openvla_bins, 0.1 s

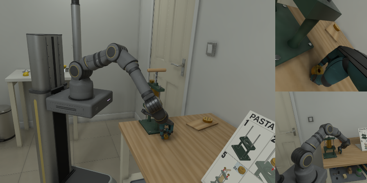R 139 219 953, -5 95 30, 83 -12 54, 12, tips 13 21 104, 13 55 105, 6 37 58. Base. Camera 503, 5 -95 -30

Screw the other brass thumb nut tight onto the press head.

128 114 125 128 131 129 0 128 128 128 128 128 128 128 128 127 128 128 128
